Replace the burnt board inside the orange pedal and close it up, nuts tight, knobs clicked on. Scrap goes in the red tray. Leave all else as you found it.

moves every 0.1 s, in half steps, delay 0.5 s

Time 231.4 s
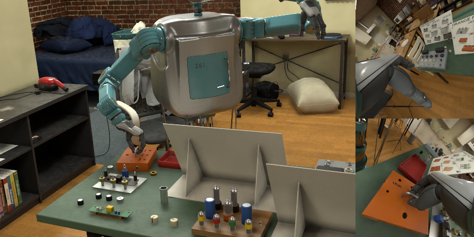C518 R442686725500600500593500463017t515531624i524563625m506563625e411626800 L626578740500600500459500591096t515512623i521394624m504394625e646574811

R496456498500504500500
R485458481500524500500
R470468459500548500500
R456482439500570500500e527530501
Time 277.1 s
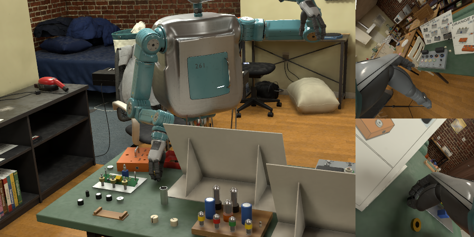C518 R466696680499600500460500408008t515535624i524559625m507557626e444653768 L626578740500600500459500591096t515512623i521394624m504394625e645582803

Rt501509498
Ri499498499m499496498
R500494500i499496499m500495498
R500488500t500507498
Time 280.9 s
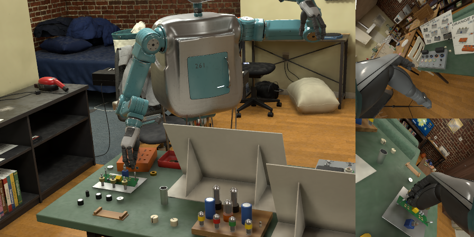C518 R443679672499600500459500409004t515536625i524556626m507554626e432649762 L626578740500600500459500591096t515512623i521394624m504394625e645582803

hold
hold
R500502500
hold
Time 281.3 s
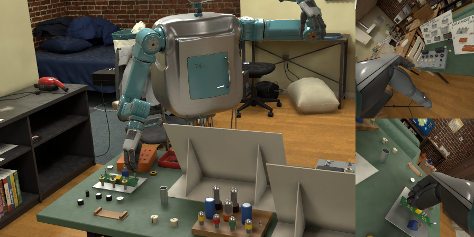C518 R445682671499600500459500409004t515536625i524556626m507554626e434650762 L626578740500600500459500591096t515512623i521394624m504394625e645582803

R500504500
R500518500
R500532500
R500532500
R500526500
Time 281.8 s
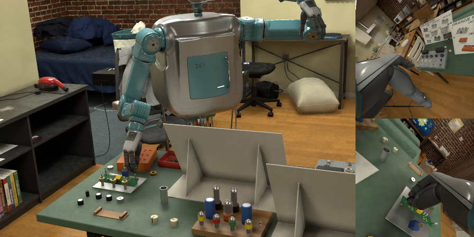C518 R445683671499600500459500409004t515536625i524556626m507554626e434650762 L626578740500600500459500591096t515512623i521394624m504394625e645582803

R499514502
hold
R500500500
hold
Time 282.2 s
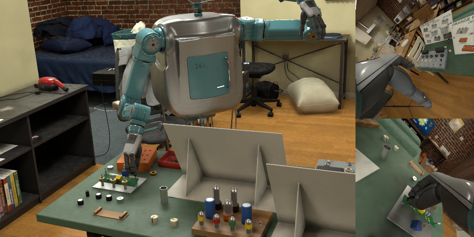C518 R445687671499600500459500409004t515536625i524556626m507554626e435650763 L626578740500600500459500591096t515512623i521394624m504394625e645582803

Rt500505498i500498499m499497498
R500500500500498500500t500502500i500499500m500499500
Rt500499500i500501500m500501500
Rt500499500i500502500m500501500
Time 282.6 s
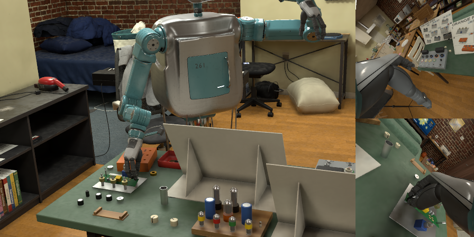C518 R445690672499600500459500409004t515536625i524556626m507554626e435650764 L626578740500600500459500591096t515512623i521394624m504394625e645582803

R500498500500502500500t500498500i500502500m500502500
R500494500t500498500i500503500m500503500
R500490500t500495500i500505500m500507500
R500480500t500493500i500508500m500510499
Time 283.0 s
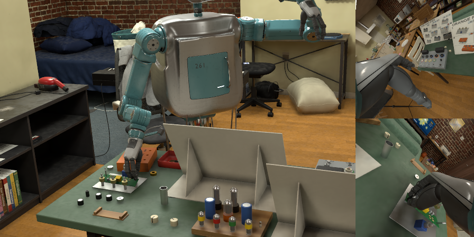C518 R445690672499600500460500408005t515535625i524556626m507555626e435650764 L626578740500600500459500591096t515512623i521394624m504394625e645582803

R500470500t500495500
R500458500
R495452497m500501500
R472452489e473488478
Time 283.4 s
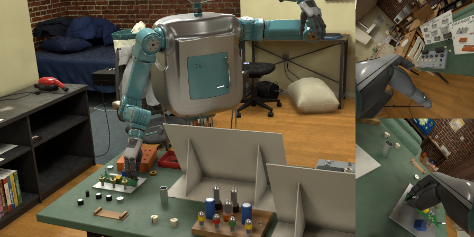C518 R445689672499600500459500409010t515533625i524559626m507557626e435650764 L626578740500600500459500591096t515512623i521394624m504394625e645582803

R443458478
R416476470t500501500
R401492464
R395498463500498500500
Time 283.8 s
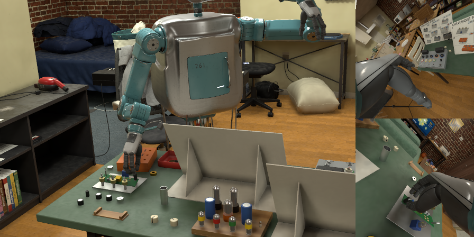C518 R445682672499600500459500409024t515527625i524566626m507566625e434650762 L626578740500600500459500591096t515512623i521394624m504394625e645582803

R395498463
R397502464
R400506466
R421526473
